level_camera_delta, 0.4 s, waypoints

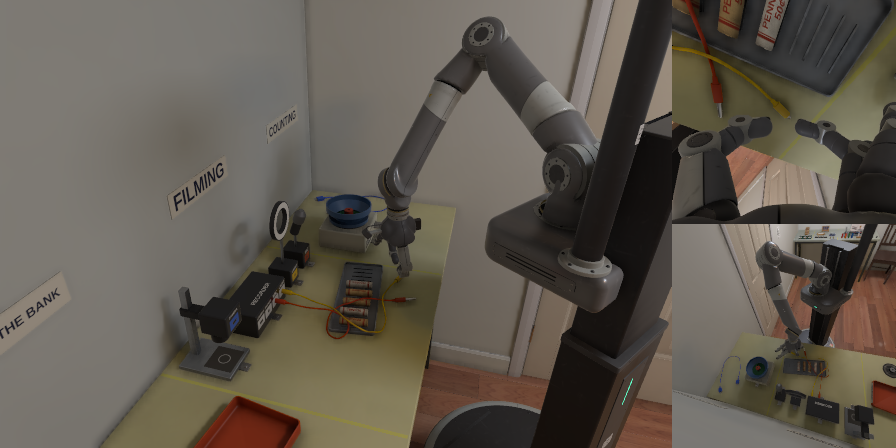R 171 786 1149, 6 100 5, -20 -4 98, 28, tips 0 -27 158, 30 125 157, 0 24 160, -30 121 161. Base. Camera 834, -1 49 87, 100 1 0

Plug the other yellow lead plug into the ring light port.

R500512500500500500500t500500500i500500500m500500500r500504496
